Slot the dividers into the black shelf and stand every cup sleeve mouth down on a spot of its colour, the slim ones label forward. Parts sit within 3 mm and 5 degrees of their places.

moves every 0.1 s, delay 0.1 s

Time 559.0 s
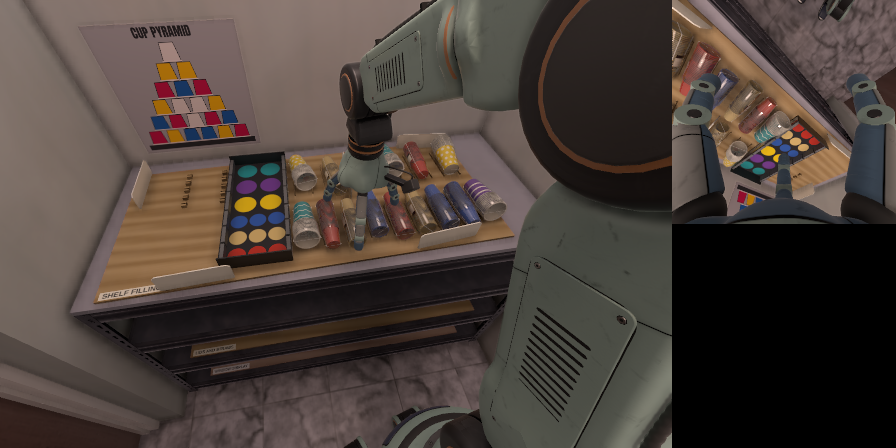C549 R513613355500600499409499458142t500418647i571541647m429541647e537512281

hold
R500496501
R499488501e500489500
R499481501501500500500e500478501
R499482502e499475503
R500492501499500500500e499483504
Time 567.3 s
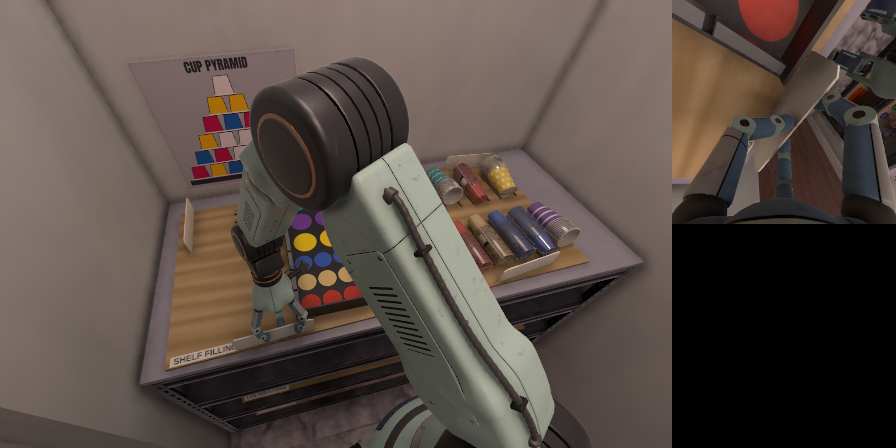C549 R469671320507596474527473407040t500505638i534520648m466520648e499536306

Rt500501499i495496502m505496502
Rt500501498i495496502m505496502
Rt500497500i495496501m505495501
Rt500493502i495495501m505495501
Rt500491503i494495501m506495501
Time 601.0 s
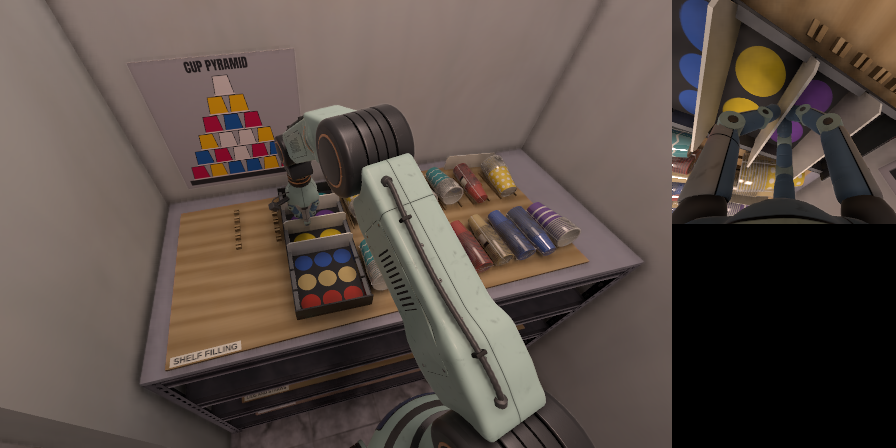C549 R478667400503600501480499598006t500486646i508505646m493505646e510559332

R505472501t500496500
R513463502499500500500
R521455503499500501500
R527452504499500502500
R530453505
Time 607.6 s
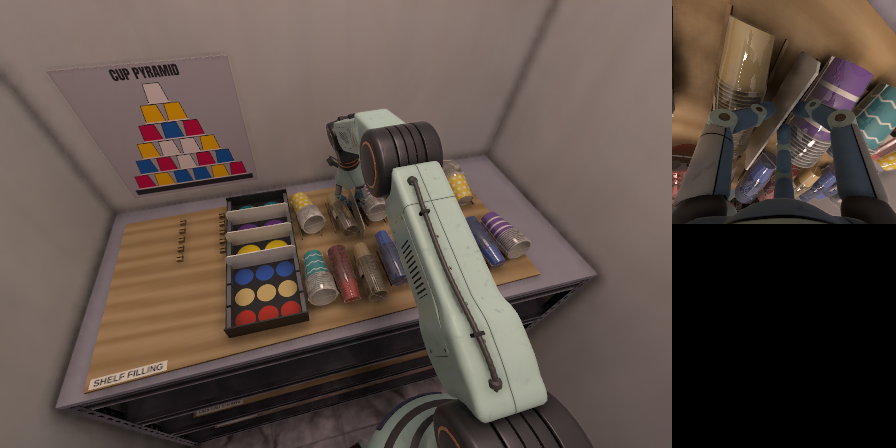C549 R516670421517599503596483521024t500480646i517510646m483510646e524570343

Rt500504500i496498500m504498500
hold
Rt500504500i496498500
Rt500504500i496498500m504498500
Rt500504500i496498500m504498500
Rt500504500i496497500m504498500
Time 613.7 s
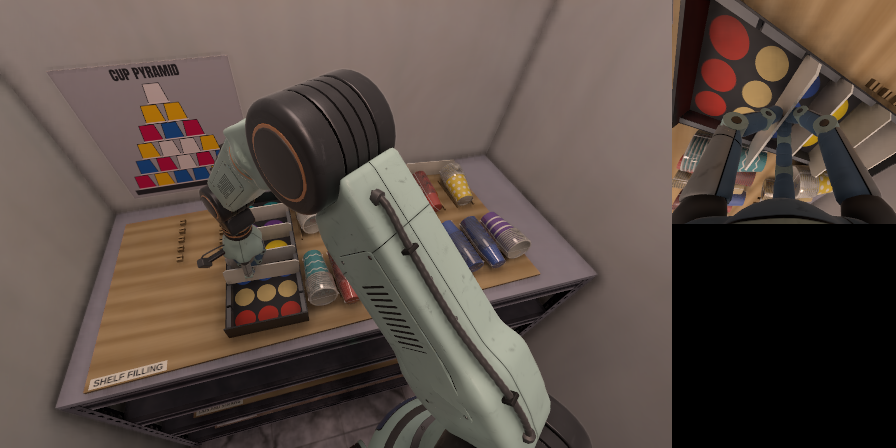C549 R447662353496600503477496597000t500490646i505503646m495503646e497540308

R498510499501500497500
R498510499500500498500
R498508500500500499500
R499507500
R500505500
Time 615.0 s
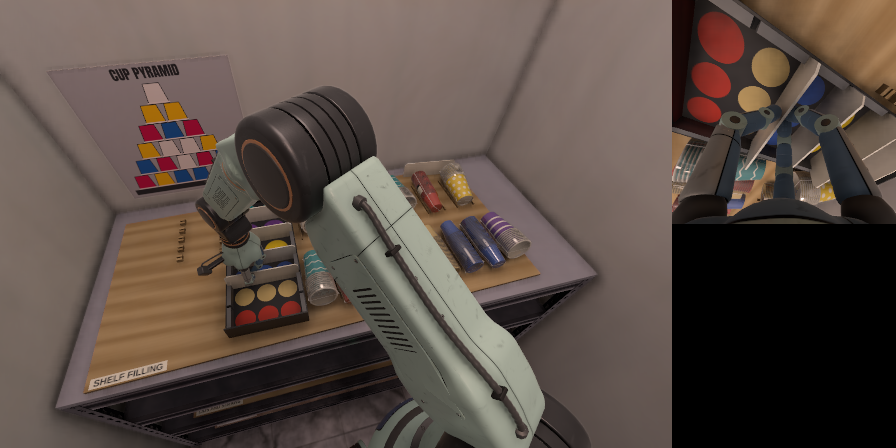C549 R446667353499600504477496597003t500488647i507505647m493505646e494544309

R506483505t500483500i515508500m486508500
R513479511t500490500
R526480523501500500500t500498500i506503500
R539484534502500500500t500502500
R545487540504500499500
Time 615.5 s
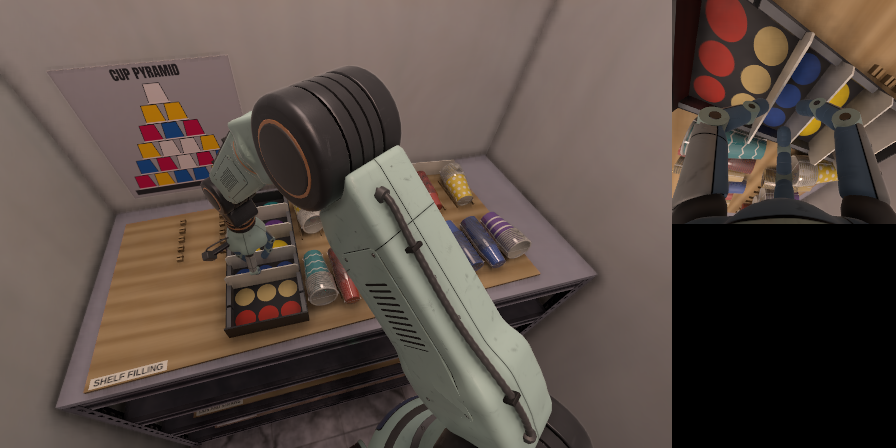C549 R452658359499600504477496597036t500472646i522513646m478512646e500538309

R548490542506500498500
R548492542507501498500
R549494542508501498500
R549495542509500498500
R548496542509500498500
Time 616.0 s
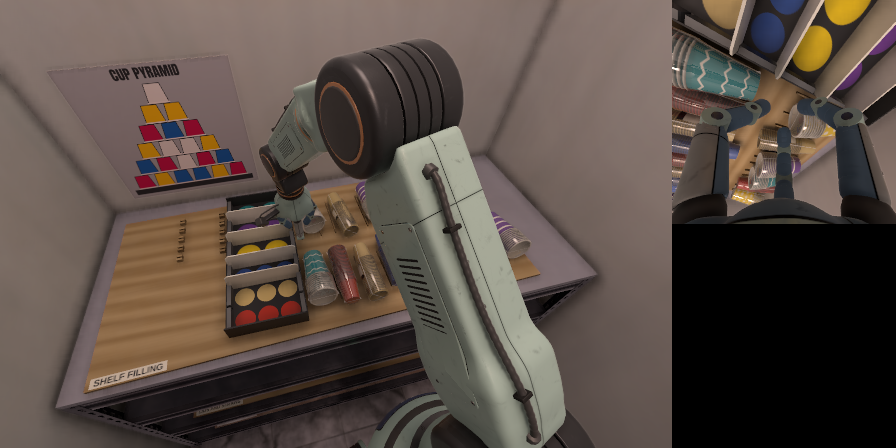C549 R481652384501599516477484596036t500474646i523513647m478513646e515535316

R547496542509500498500
R547496542510500498500
R549496543510501498500
R549496543509501498500
R548497542509500498500
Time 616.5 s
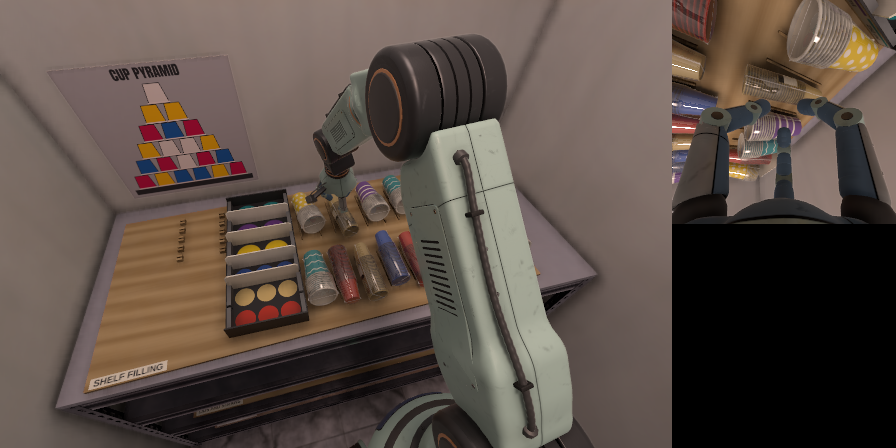C549 R505650406504595531477470593036t500474646i523513647m478513646e524536321

R548496542510500498500
R548496542510500498500
R547496542509501498500
R548497543509501498500
R549497544510500498500
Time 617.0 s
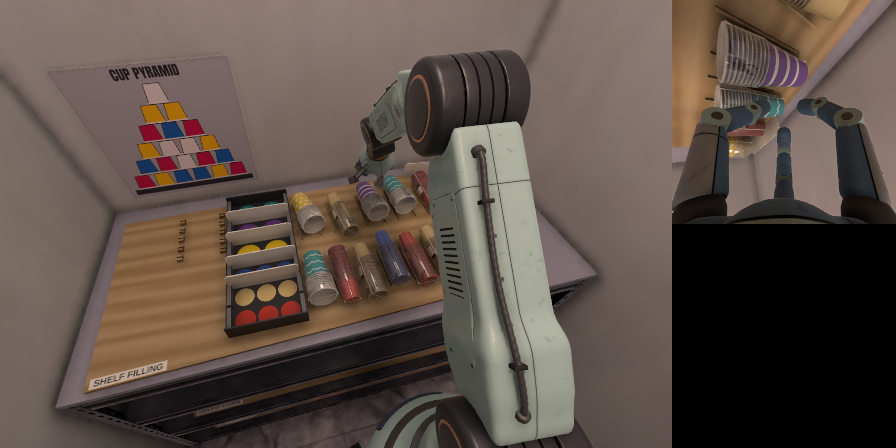C549 R532648429507588546476457587036t500474646i523513647m478513646e535542329

R549498543510500499500
R548498542509500499500
R547500542508500498500
R548502544507501498500
R544505540
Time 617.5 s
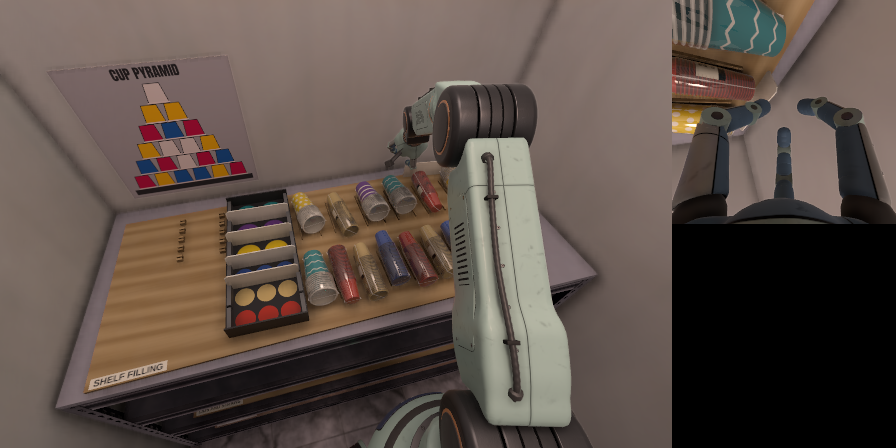C549 R559647453509580560475444579036t500474646i523513647m478513646e548556339

R539508536503500500500
R524514523
R512518512
R503514505
R500509501
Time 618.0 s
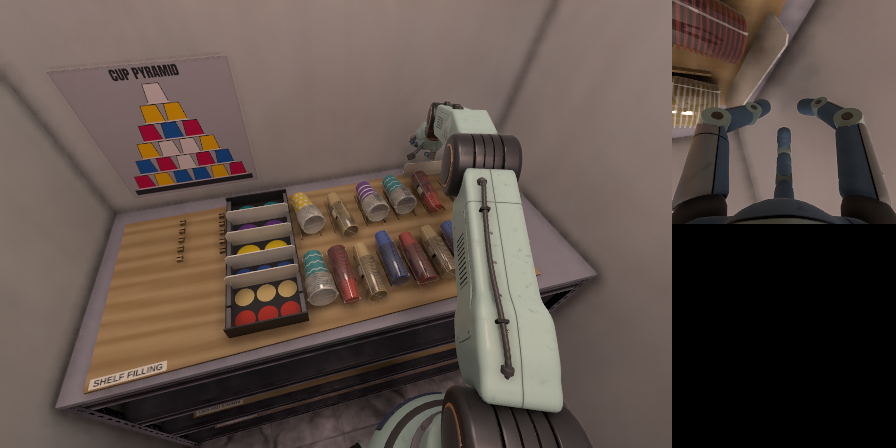C549 R576653469510577563475441577036t500474646i523513647m478513646e558579347

R500504500
hold
hold
hold
R500494500
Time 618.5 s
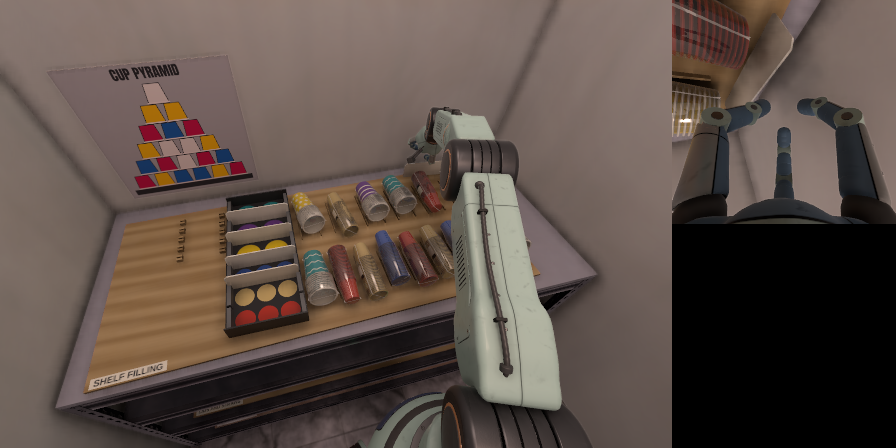C549 R576655469510577563475441576036t500474646i523513647m478513646e558580348

R500486500
R500475500
R502471500
R505479501
R509495501
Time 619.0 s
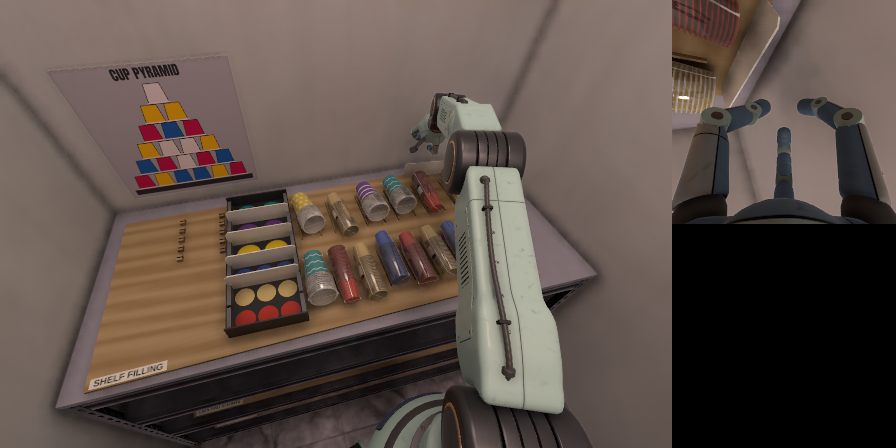C549 R577644469510577563475440576036t500474646i523513647m478513646e558575346

R512515502
R512532502
R511544502
R509546501
R505539501
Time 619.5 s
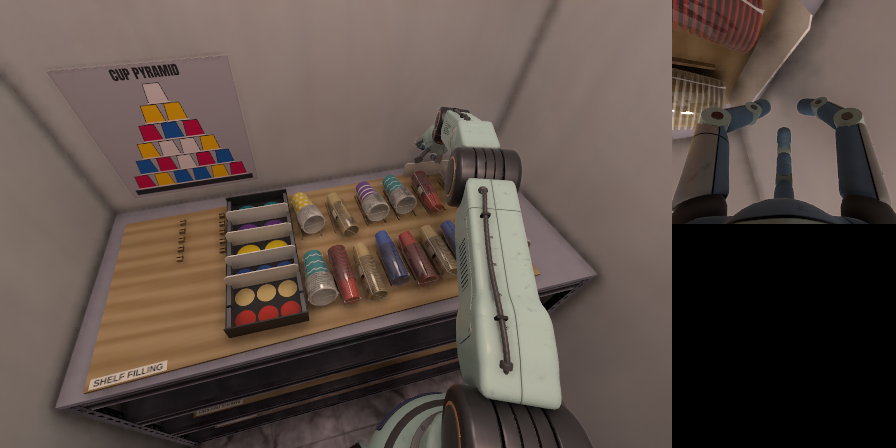C549 R583658470510577563475441577036t500474646i523513647m478513646e561584348

R502527501
R500517500
R500510499
R500504500
hold
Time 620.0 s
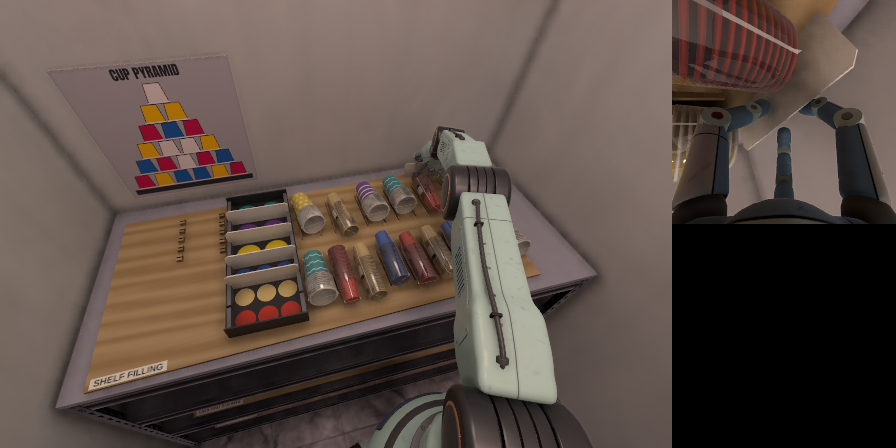C549 R584670470510577563475441576036t500474646i523513647m478513646e562594349

R500500500
hold
Rt500504500i496498500m504498500
hold
R500500500500501500500t500504500i496498500m504498500
Rt500504500i496498500m504498500
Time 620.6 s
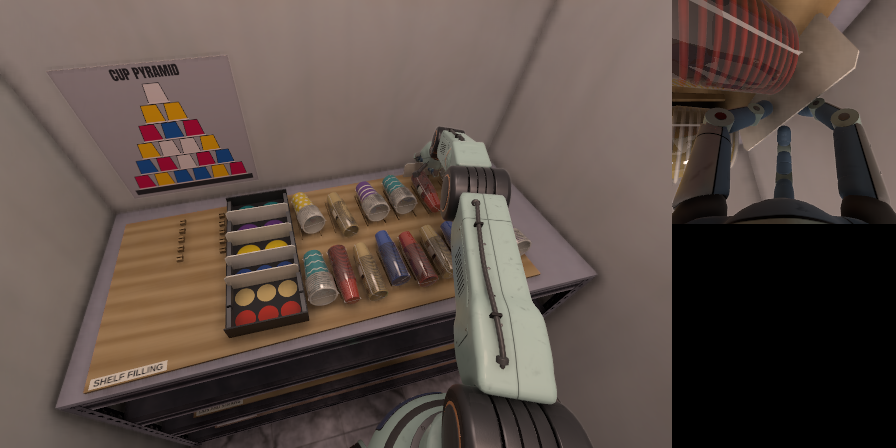C549 R584670470510577563475440576029t500477646i520511647m481511646e562595349

Rt500504500i496498500m504498500
Rt500504500i496498500m504498500
Rt500504500i496497500m504497500
Rt500504500i496497500m504497500
Rt500504500i496497500m504497500
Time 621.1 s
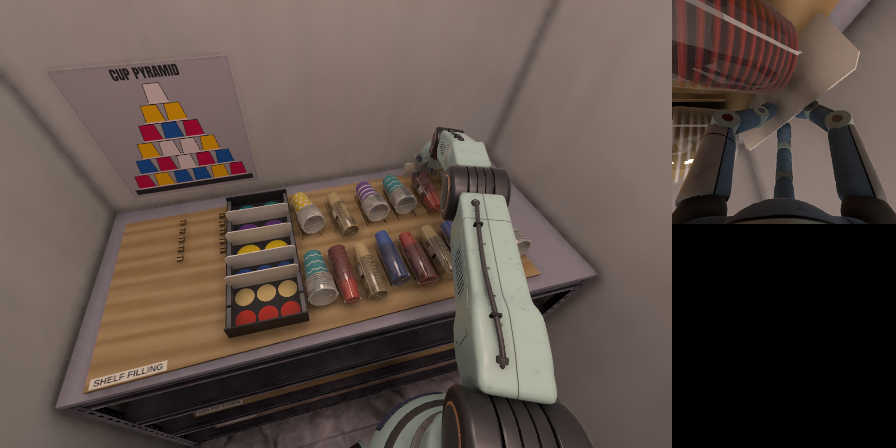C549 R584670470510577563476441577017t500483646i515508647m486508647e562595349

Rt500500501i495497500m504498500
Rt500499500i495497500m504498500
Ri495497500m504497500
R500501500i495497500m504497500
Ri495497500m505497500
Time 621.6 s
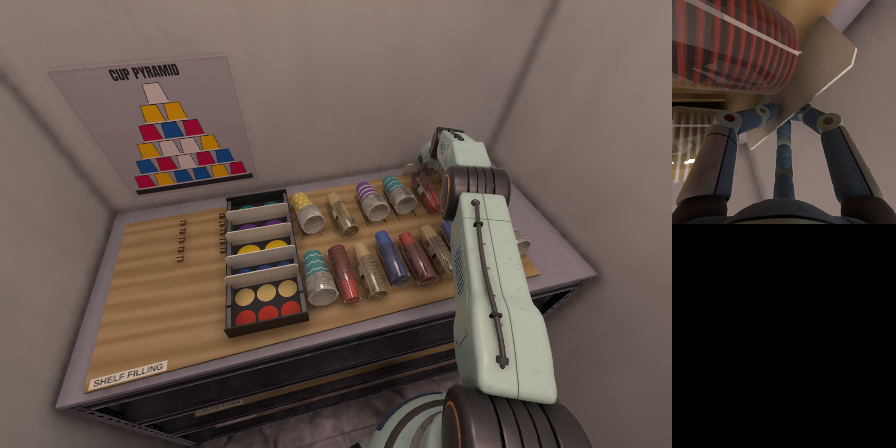C549 R584670470510577563476441577007t500483647i508504647m492504647e562595349

Ri497499499m503499500
Rt500509496i489494492m511494493
R500499500t500505500i497499499m504499499
R500495500t500501500i496499498m505498498
R500489500t500508496i486493492m514493492
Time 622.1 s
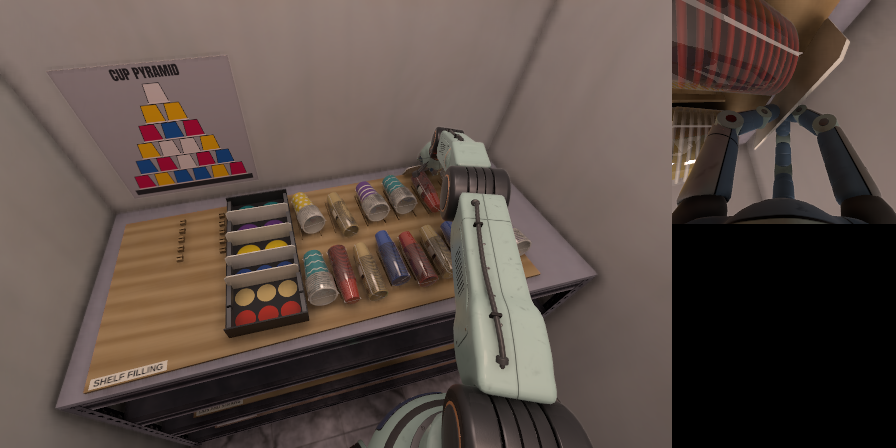C549 R584670470510577563476441577003t500486647i506502647m494503647e562595349

R500480500t500516490i476487482m523487482
R500472499t500519489i473486478m527486478
R500464499
R500461500
R500469500
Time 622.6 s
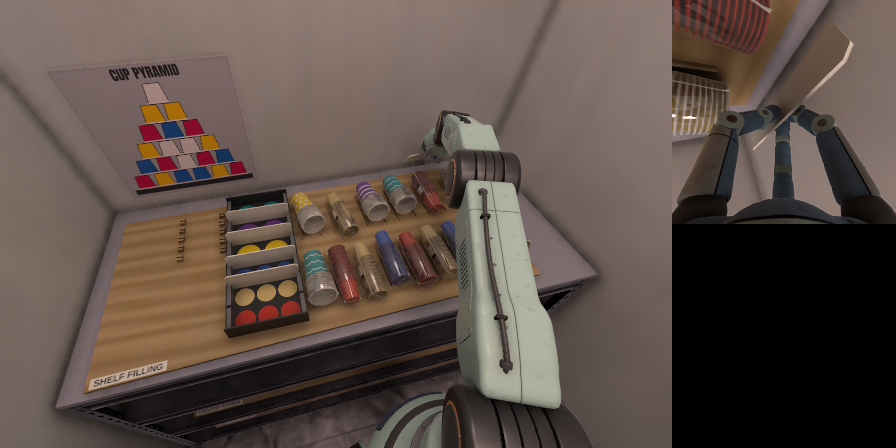C549 R584655470510577563476440576000t500487645i505501646m495501646e562585348

R500481500
R500492500
hold
hold
R499495498
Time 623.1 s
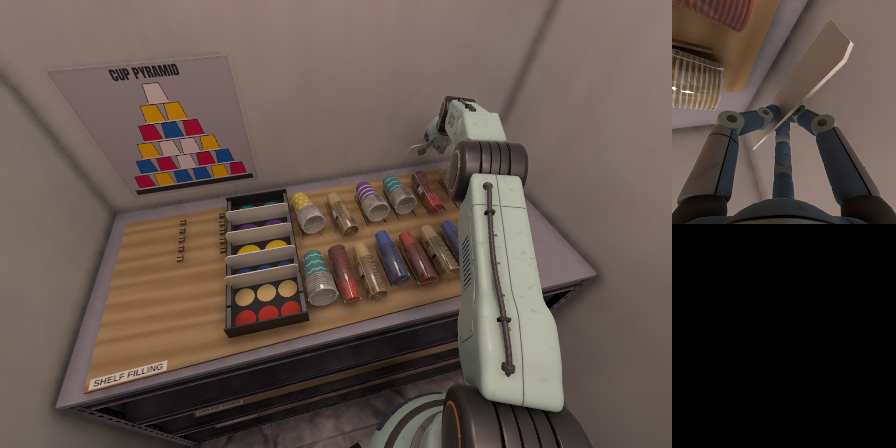C549 R584648470510577563476441577000t500487645i505501646m495501646e562580347

R495490495
R485490486
R475494475499500500500
R465496465498500499500
R458498458497500499500
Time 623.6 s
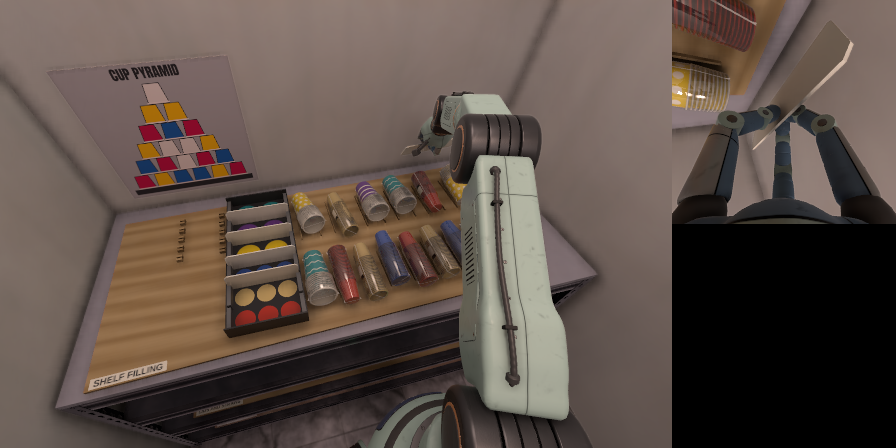C549 R576644462511577563476441577000t500487645i505501646m495501646e558567343

R455499455495501499500
R456500456494501499500
R456501457494501498500
R455502455493501498500
R456501455493501498500
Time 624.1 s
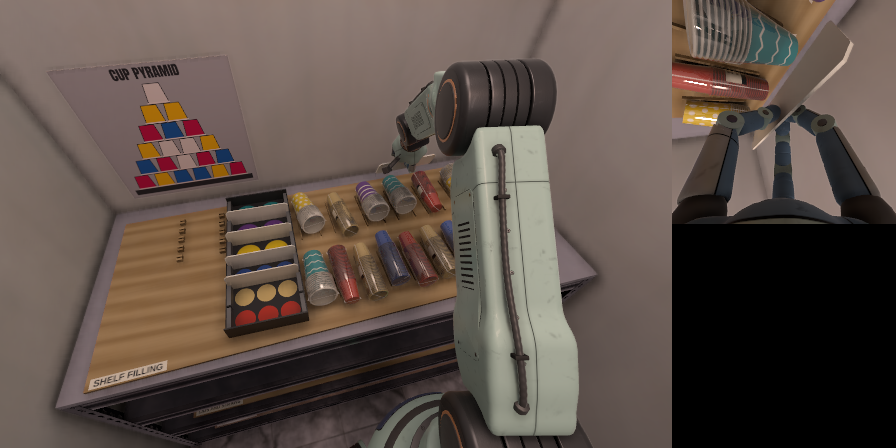C549 R549644435514582555475449582000t500487645i505501646m495501646e542542329

R455501455493501498500
R455502456493501498500
R456503457493501498500
R456502456493501498500
R456502456493501498500
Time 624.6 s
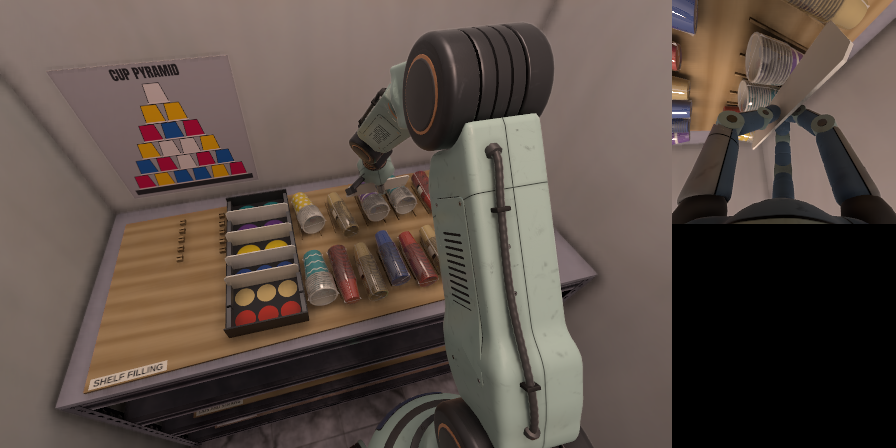C549 R525645411518587546474459588000t500487645i505501646m495501646e530532318

R455502456494501497500
R455502457494501497500
R456502457493502498500
R456502456493502498500
R455501457493501498500
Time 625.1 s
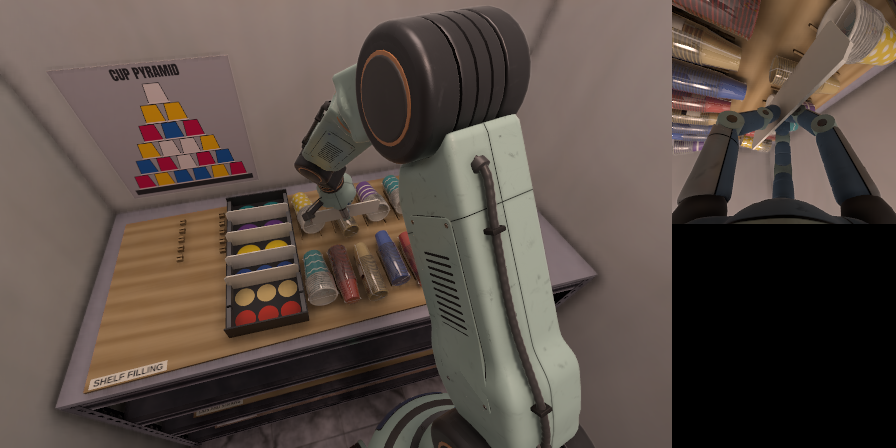C549 R504645388522590536474469592000t500487645i505501646m495501646e520529310

R455502457493501498500
R455503457494501498500
R455503456494501498500
R455504456494501498500
R456505457494501498500
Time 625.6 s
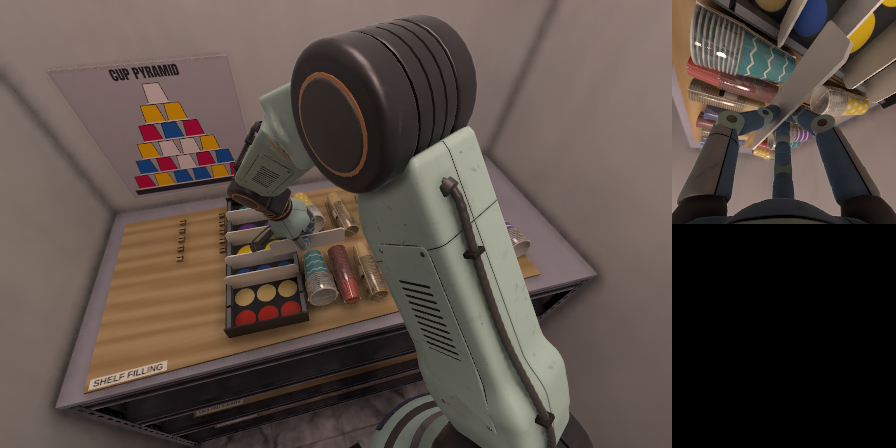C549 R477646362527593526475481595000t500487645i505501646m495501646e506529301

R455507457495501499500
R457509458
R464511465498500500500
R473514473498500500500
R485516485
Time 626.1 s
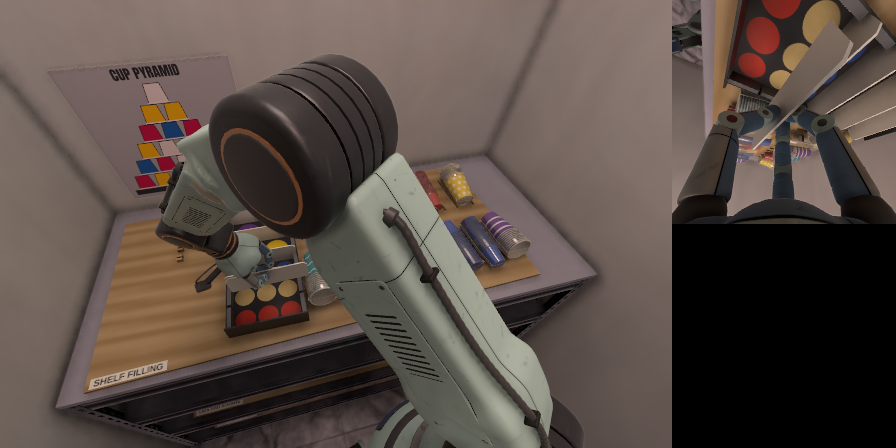C549 R458651342529593521475486596000t500487645i505501646m495501646e496533296

R495516495
R499511499
R500506500
R500503500
hold
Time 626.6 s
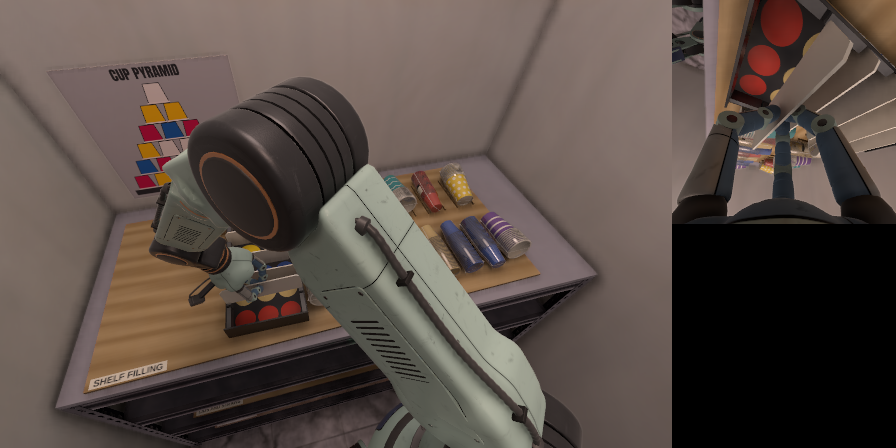C549 R455657339529594520475487596000t500487645i505501646m495501646e491537296

hold
hold
R500501500499500500500
R500503500
R500505500
R500507500
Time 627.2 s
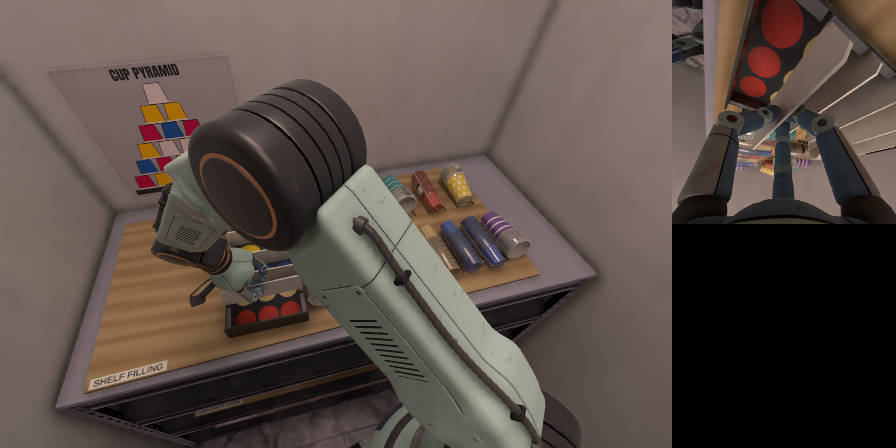C549 R455659339529594520475487596000t500487645i505501646m495501646e490537297

R500508500
R499507500
R498504500
R498503500
R499503500499500501500
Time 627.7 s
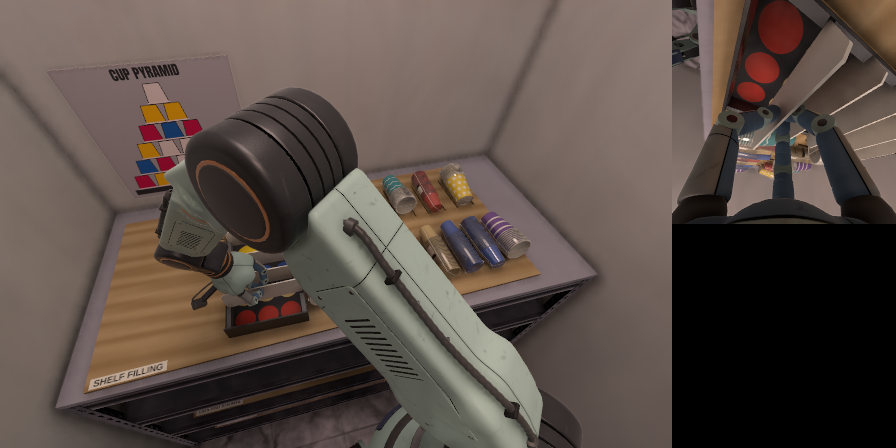C549 R455662339529594520475488596000t500487645i505501646m495501646e489539298

R501504500499500503500
R502507500499500503500
R502509500499500503500
R502509500
R501508500500500501500
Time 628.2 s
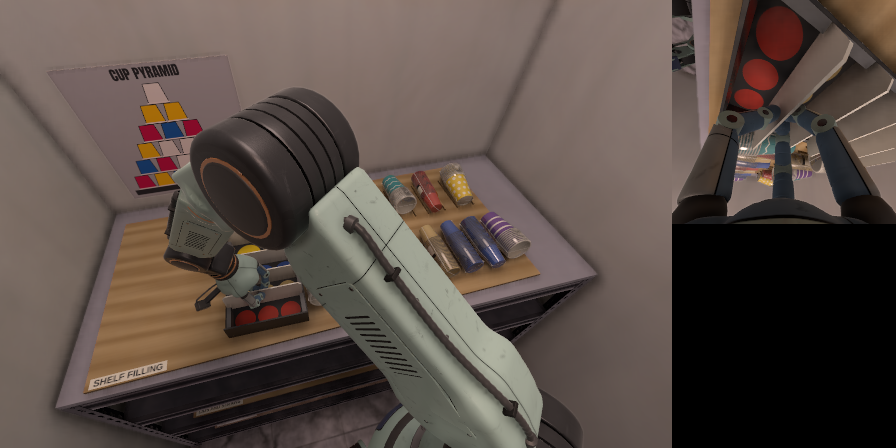C549 R455665339524595518476488596000t500487645i505501646m495501646e489540299

R500507500
R500505500
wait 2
Rt500514493i479490485m521490485
Rt500505498i492496496m508496496
R499499501t500499500i501500500m499500500
Rt500497500i503501500m497501500
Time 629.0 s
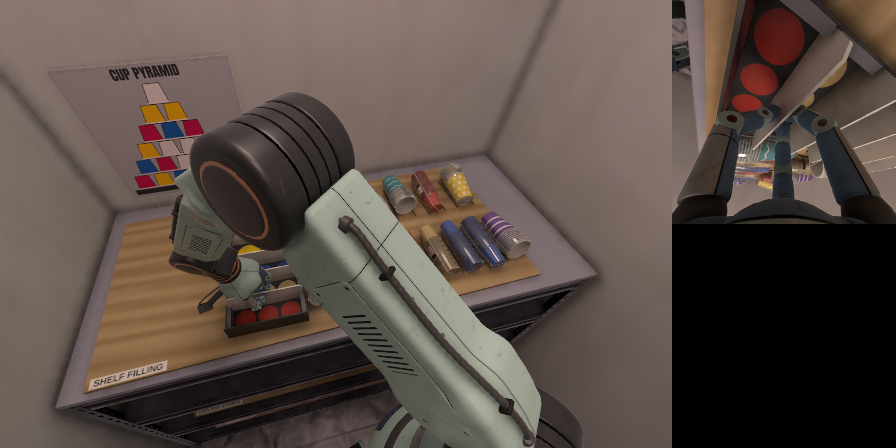C549 R455668339524595518476488596000t500487646i505501646m494501647e488541299

R500495500t500496499i504502499m496502499
R501489500t500483500i517511500m483511500
R505483505t500471500i526517500m474517500
R511479512500501500500t500474501i526517501m474517501
R522480525499507500500t500487500i518512500m482512500
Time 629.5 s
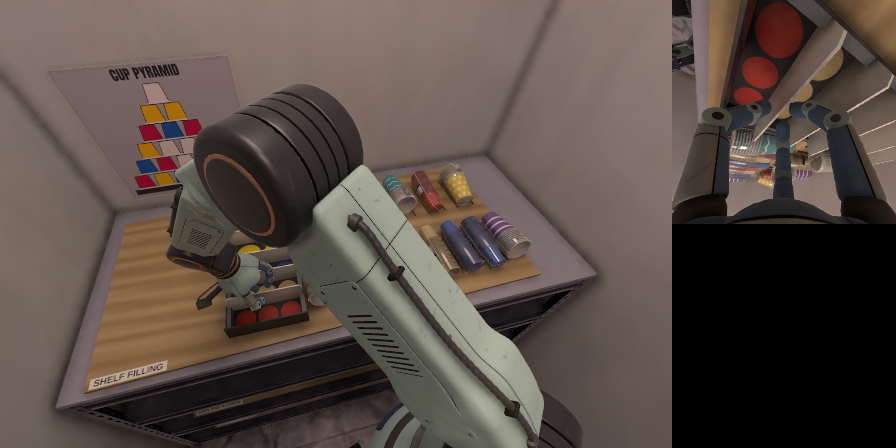C549 R457662341524595518476488596045t500463646i524513647m475513647e493537299

R533484537497514501500
R539488545495525502500
R541491548494535503500
R543493549494544505500
R544494549494549506500
